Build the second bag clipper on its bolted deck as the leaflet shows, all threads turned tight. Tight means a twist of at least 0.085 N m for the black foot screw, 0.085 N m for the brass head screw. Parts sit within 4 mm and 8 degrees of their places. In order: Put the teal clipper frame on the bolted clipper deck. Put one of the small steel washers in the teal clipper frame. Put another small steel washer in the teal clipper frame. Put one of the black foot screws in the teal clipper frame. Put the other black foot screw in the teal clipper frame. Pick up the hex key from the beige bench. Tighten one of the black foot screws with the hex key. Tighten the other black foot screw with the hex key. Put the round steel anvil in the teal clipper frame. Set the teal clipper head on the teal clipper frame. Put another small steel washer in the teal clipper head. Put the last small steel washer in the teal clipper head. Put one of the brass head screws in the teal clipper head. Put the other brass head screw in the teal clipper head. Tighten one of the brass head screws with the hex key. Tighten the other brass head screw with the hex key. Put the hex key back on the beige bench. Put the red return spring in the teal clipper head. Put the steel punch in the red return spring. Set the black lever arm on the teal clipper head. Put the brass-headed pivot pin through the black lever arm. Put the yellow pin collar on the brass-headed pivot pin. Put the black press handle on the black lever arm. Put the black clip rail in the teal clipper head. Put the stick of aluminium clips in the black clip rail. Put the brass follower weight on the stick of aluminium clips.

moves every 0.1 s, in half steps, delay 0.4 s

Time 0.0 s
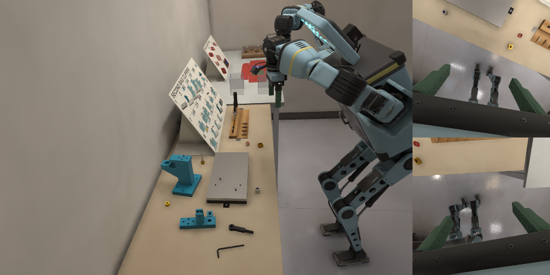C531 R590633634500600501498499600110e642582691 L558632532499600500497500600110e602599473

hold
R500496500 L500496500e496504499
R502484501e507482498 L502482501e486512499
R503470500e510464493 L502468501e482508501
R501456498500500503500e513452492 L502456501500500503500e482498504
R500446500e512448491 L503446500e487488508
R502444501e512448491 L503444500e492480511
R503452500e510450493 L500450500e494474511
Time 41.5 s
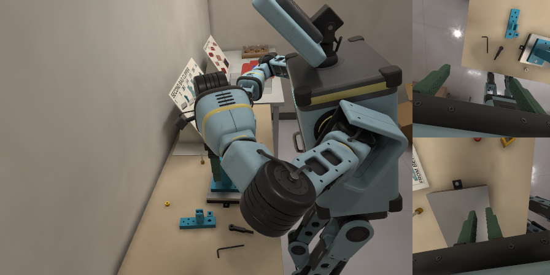C531 R525685541498600500600502492018e570619606 L497618413500600500515500599110e520586343

R514520604508584486500
R514518606511584486500
R513518602512582487500
R512524590512574487500
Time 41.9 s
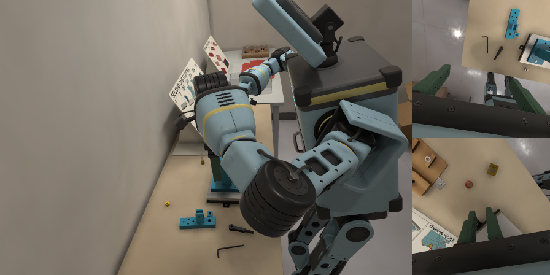C531 R528690567508600498569493428018e585615610 L497618413500600500515500599110e520586343

R512532574511560488500
R507536543508534493500
R502536517
R499522502502500501500
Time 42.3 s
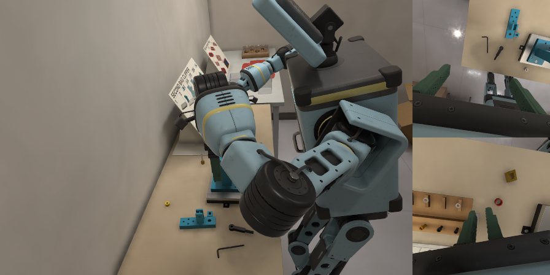C531 R531694589517598496512494401018e591613610 L497618413500600500515500599110e520586343

hold
hold
hold
R501518498e490496500
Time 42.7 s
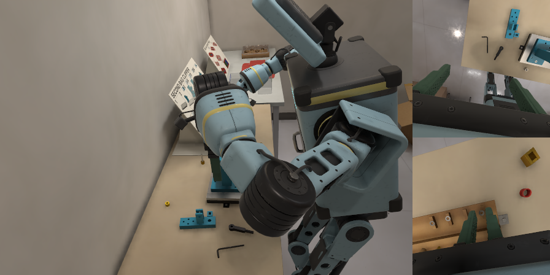C531 R533701600522598495483499401018e590615610 L497618413500600500515500599110e520586343

R501532498e486504499
R499528502
R502520501
R500508500
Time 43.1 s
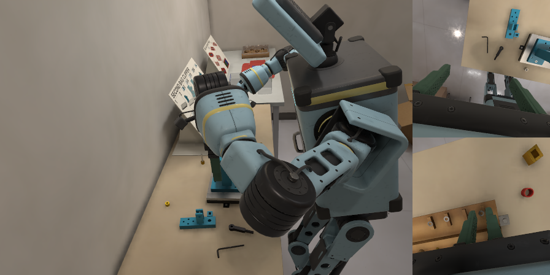C531 R532702600521598496483500401018e590615610 L497618413500600500515500599110e520586343

hold
hold
R500500500500500500497
hold
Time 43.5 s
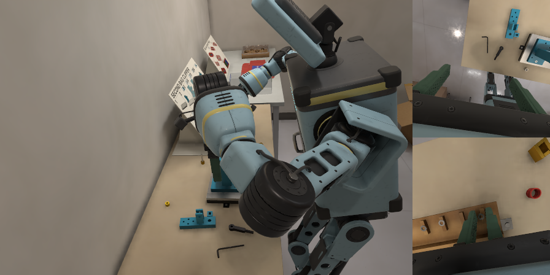C531 R532707600521598496483499401018e587616610 L497618413501600500515500599110e520586343

R500500500500500500497
hold
R500500500500500500497
hold
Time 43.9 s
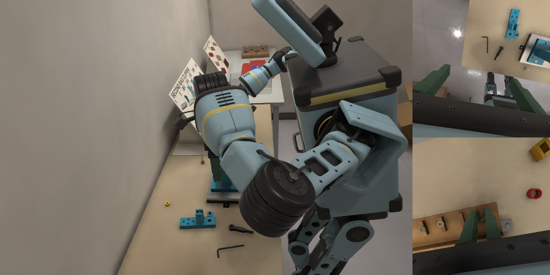C531 R533708600521598496483500401015e587616610 L497618413500600500515500599110e520586343

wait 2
R498484499
R496470492
R482468464
R468476433
R458480413
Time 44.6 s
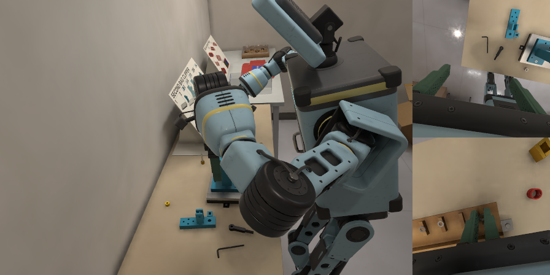C531 R533708599521598496483500401011e587616610 L497618413501600500515500599110e520586343

R457480407
R456480406
R455482403
R455482403e429514478
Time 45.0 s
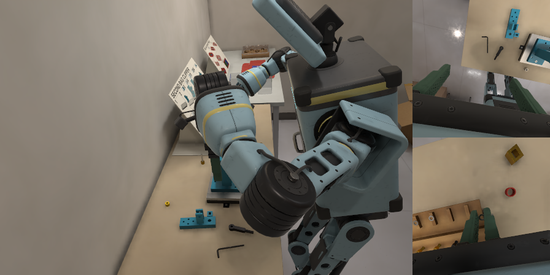C531 R529702592521598496483499401011e585616610 L498618413500600500515500599110e520586343

R454480405e425510473
R454480405
R455482403
R455482403
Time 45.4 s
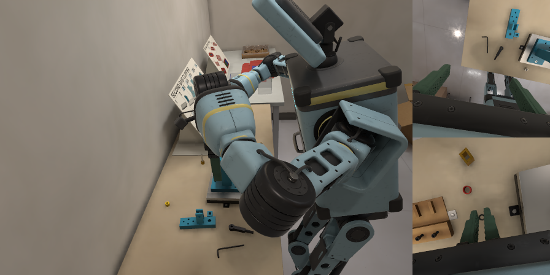C531 R519697569521598496483500401011e573620607 L497618413500600500515500599110e520586343

R455480403
R454480405
R454482405
R455482403e428500436
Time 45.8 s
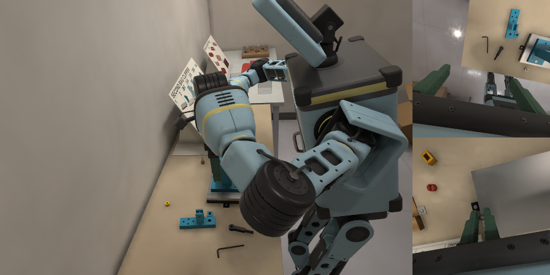C531 R509693548521598496483500401011e557623600 L497618413501600500515500599110e520586343

R455480403
R454480405
R457484405
R460486407
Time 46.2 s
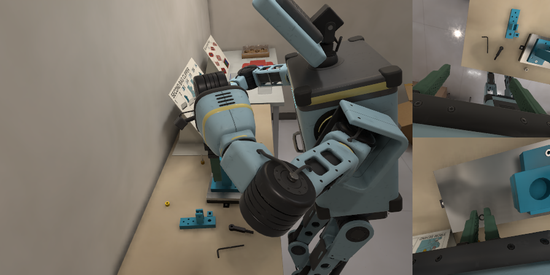C531 R501689530522598496483500401011e540626588 L497618413500600500515500599110e520586343

R467494415
R484518438
R504540465
R515546487
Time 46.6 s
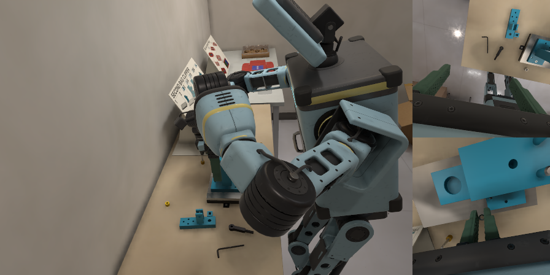C531 R490685507522598496483500401011e526626571 L497618413501600500515500599110e520586343

R515538497
R511522498
hold
hold
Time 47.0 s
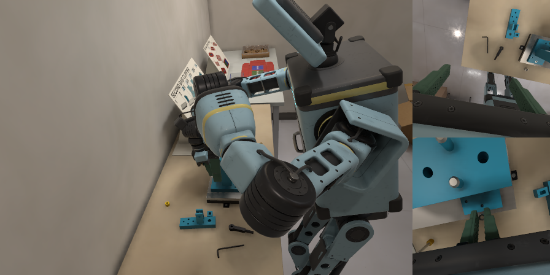C531 R488690495522598497483500401011e520628559 L497618413501600500515500599110e520586343

hold
R502508501
R504516501
R504518501
R504516501
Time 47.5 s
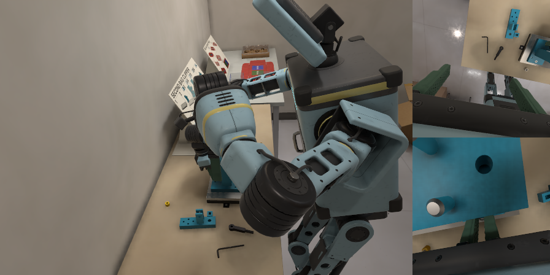C531 R490693495521598496483500401011e521631559 L497618413500600500515500599110e520586343

R503514500
hold
R500504500
hold
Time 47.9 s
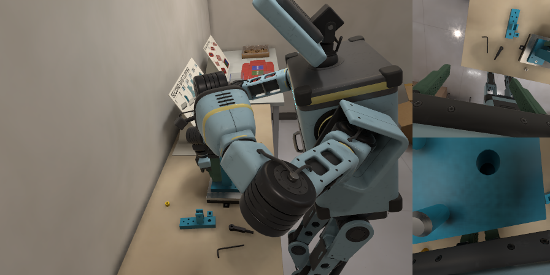C531 R490696495521598496483500401011e522632559 L497618413501600500515500599110e520586343

R500502500
hold
R500502500500500500507
hold
hold
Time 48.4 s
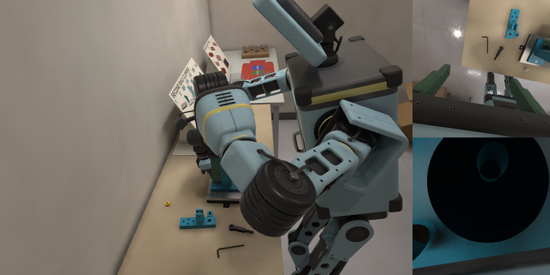C531 R491698495521598496483500401011e522633559 L497618413500600500515500599110e520586343

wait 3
R494488501
R488472503
R483456509500498500500
R485454519497490500500
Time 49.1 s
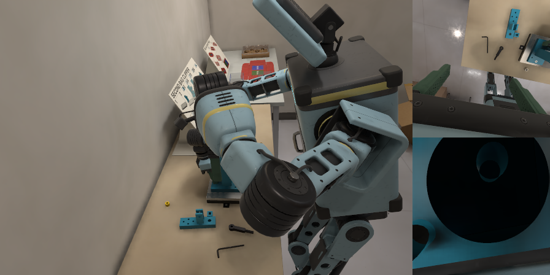C531 R490698495521598496483500401018e522633559 L497618413501600500515500599110e520586343

R497456543492464507500
R513462572489436512500
R524468591488422513500
R526472598488416513500
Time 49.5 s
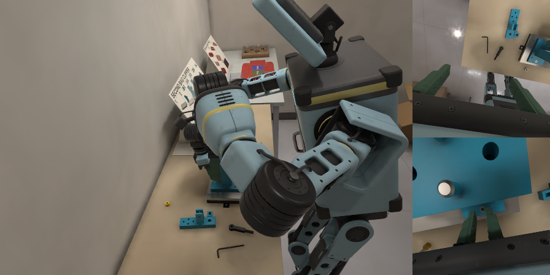C531 R488693496521598496484500401018e521630560 L497618413500600500515500599110e520586343

R528482599490414513500
R528490602493414512500
R530498603495412514500
R528506602496412512500e581478569
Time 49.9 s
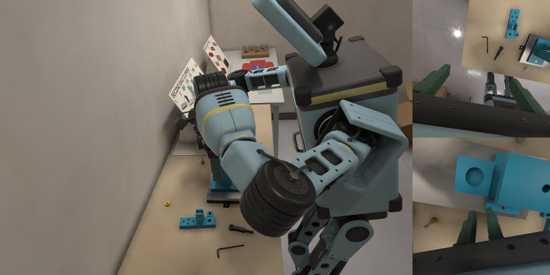C531 R491683512514599497532492406018e527625573 L497618413500600500515500599110e520586343

R530512603499412512500e584480561
R528514602500414513500e589482555
R529516600503414512500
R529514600504414511500
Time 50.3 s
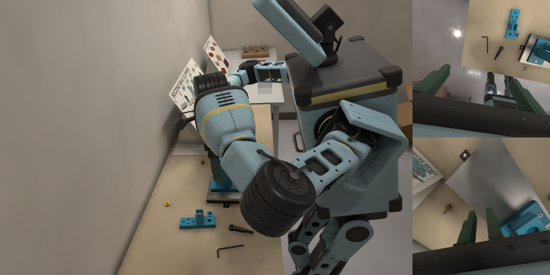C531 R496681531506600498578494438018e542620591 L497618413501600500515500599110e520586343

R530514603507414510500
R528514602509414512500
R528512599510416510500
R528512599511418508500
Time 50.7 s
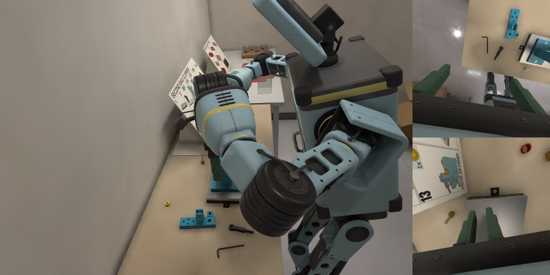C531 R503685556496600500600504506018e561616603 L497618413500600500515500599110e520586343

R526512598514418508500
R527514596516418509500
R526518588516424509500
R522524577515434506500
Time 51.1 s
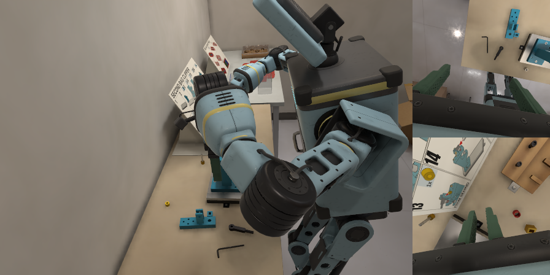C531 R508687575488599501581510558018e580613609 L497618413500600500515500599110e520586343

R514532548512458504500
R505536519
R500526503502496501500
hold
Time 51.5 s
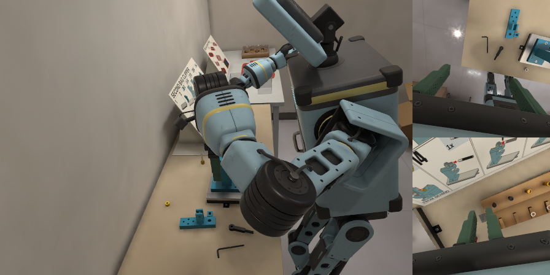C531 R514691597478598502529504596018e595610610 L497618413500600500515500599110e520586343

hold
hold
R500516500500502500500
R498530499
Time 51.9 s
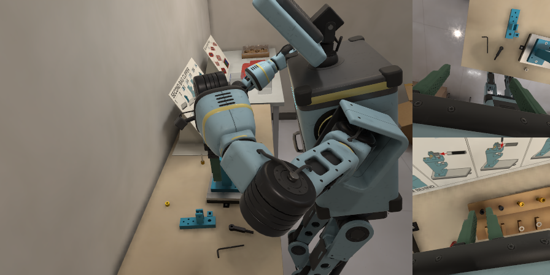C531 R516697602477597503516501599018e597610610 L497618413501600500515500599110e520586343

R500530500
R500520500
R500510500
R500504500
hold
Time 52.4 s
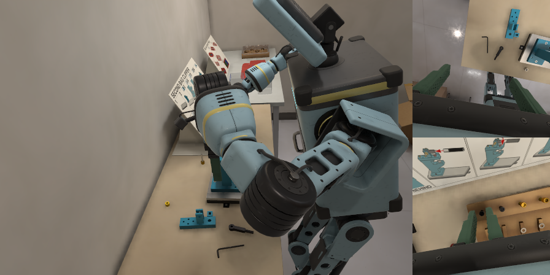C531 R515700602477597503517501599018e595611610 L497618413500600500515500599110e520586343

R500500500500500500482
hold
hold
hold
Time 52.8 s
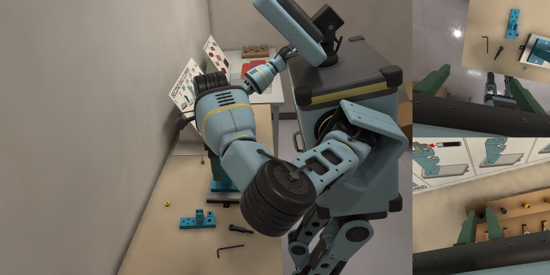C531 R515703602477597503517501599018e594612610 L497618413500600500515500599110e520586343

hold
hold
hold
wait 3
R500484500
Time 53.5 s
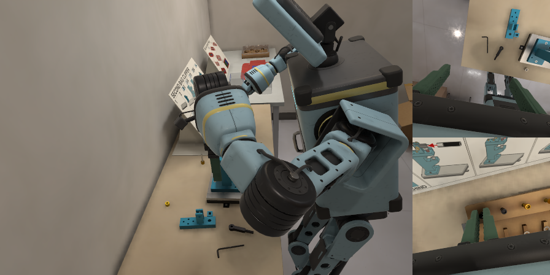C531 R515703602476597503517501599009e594612610 L497618413500600500515500599110e520586343

R499470494
R500466470
R500470440
R500476414
R499482399
R500486392
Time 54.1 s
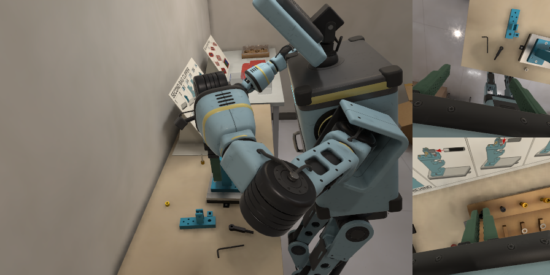C531 R515700601476597503517501599009e596611610 L497618413500600500515500599110e520586343

R500484392e454510498
R500484392e442508496
R498484393e433514492
R501486393
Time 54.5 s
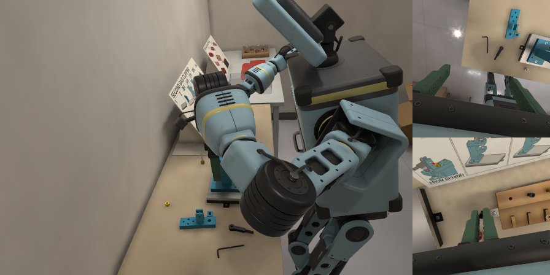C531 R516694585477597504517500599009e594612610 L497618413500600500515500599110e520586343

R501484393
R501486393
R500486392
R500486392
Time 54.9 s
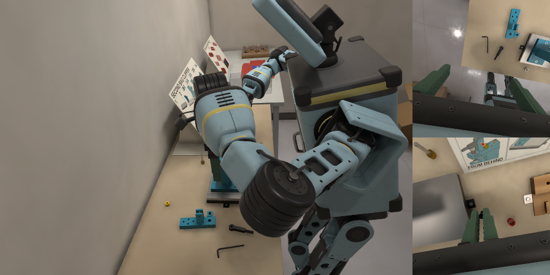C531 R516691558477597504517500599009e582614609 L497618413501600500515500599110e520586343

R498486393
R500488392e396524431
R501492393498500499500e401522422
R500494392e407524411
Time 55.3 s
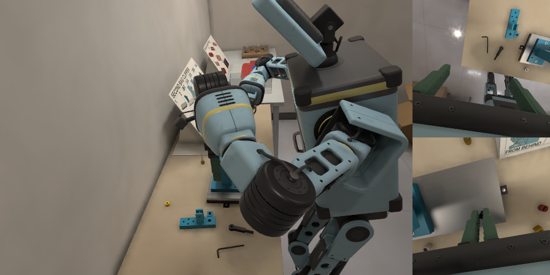C531 R516687535477597504517500599009e563620603 L497618413500600500515500599110e520586343

R500498392
R499502399
R497510412
R490520447
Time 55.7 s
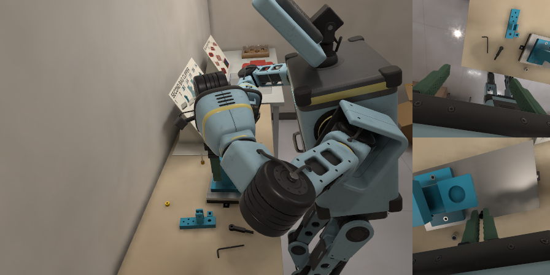C531 R517685512478597504517500599009e541626589 L497618413501600500515500599110e520586343

R487530480
R491522498
hold
hold
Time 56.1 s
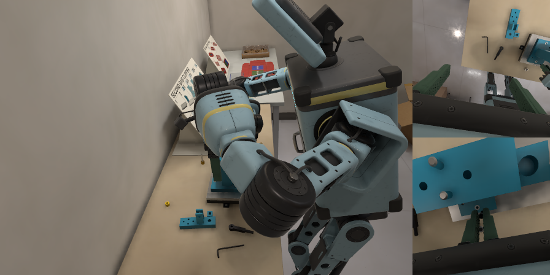C531 R516687492478597504516500599009e526632568 L497618412500600500515500599110e520586343

hold
R497506500500500503500
R497512500502500504500
R497512500
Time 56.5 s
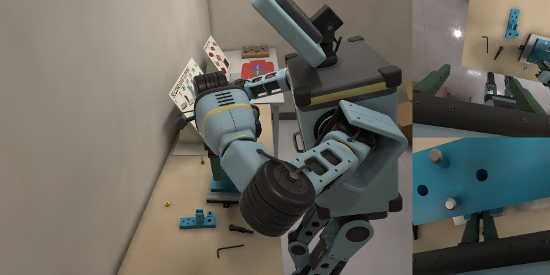C531 R514690491478597504517500599009e525634566 L497618413500600500515500599110e520586343

R500508500
R500504500
R500502500
hold
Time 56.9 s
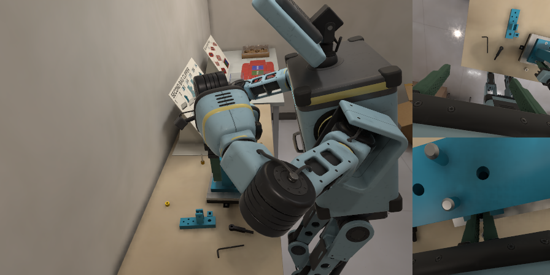C531 R514691491476597504516500599009e525635565 L497618413500600500515500599110e520586343

R502502501
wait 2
R500504500
R500506500
hold
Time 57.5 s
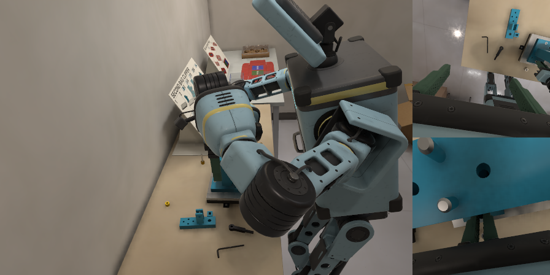C531 R514692491476597504516500599009e526635565 L497618413500600500515500599110e520586343

hold
hold
R500508500
R500518500
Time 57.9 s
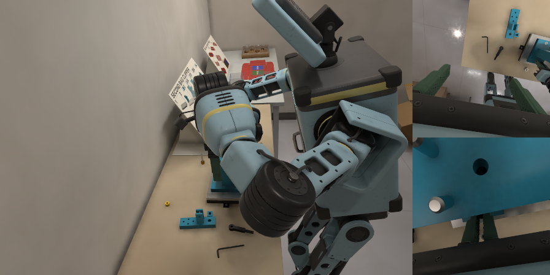C531 R514693492476597504516500599009e526636565 L497618413501600500515500599110e520586343

R500520500
R500514500
R500508500
hold
hold
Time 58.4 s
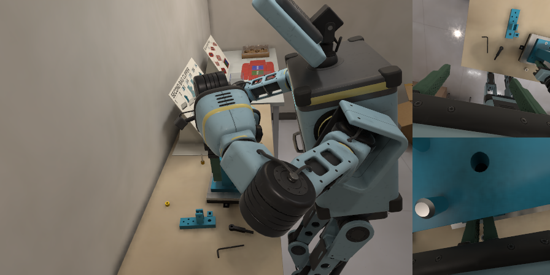C531 R514695491476597504517500599009e526637565 L497618413500600500515500599110e520586343

R500504500500500500510
R500504500500500500507
hold
hold
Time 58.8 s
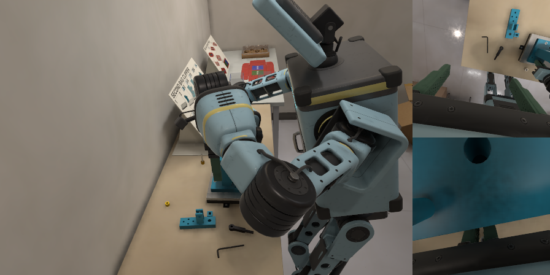C531 R514697491476597504516500599009e527637565 L497618413500600500515500599110e520586343

R500498500
hold
hold
hold
R506486499
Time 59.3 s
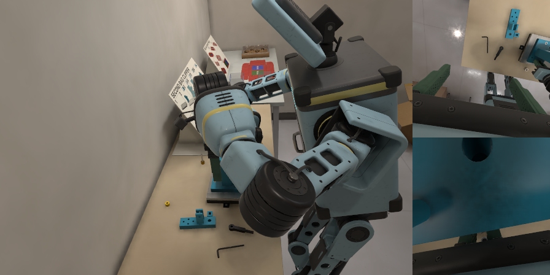C531 R514698491476597504516500599016e527638565 L497618413501600500515500599110e520586343

R513470500
R520458507
R520456523500502500500
R512470557500508500500
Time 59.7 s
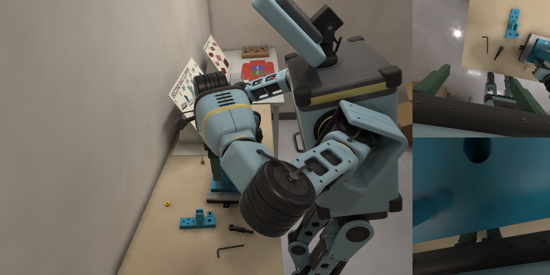C531 R514697491476597504516500599016e527637565 L497618413500600500515500599110e520586343

R505490589498512499503
R500498608498514499500
R501500614500514500500
R501502614501514498500
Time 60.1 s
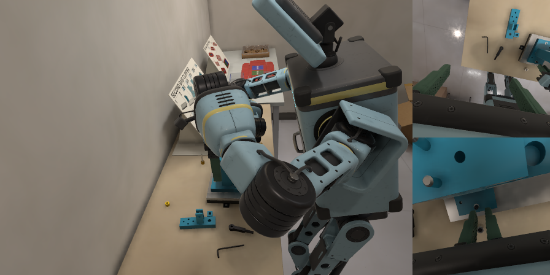C531 R518688495476597504517500598016e526634568 L497618412500600500515500599110e520586343

R501502611501514498500
R500502613500514500500
R500504613500514500500
R500504613500514500500
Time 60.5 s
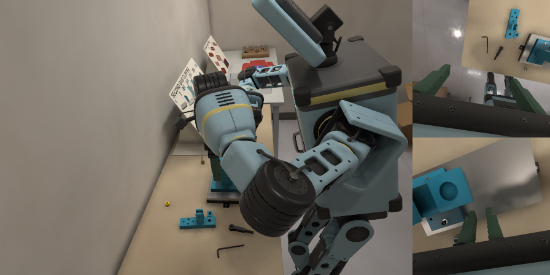C531 R518688518477597506528501596019e541628587 L497618413500600500515500599110e520586343

R500504613500514500500
R500504613501514498500
R500504613501514498500
R500504613500514500500
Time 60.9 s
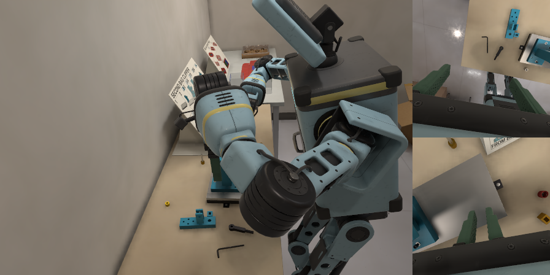C531 R518688539478597508536501593019e562622603 L497618413500600500515500599110e520586343

R501504614500514500500
R501504614500514500500
R500504613500514500500
R500502613500514500500
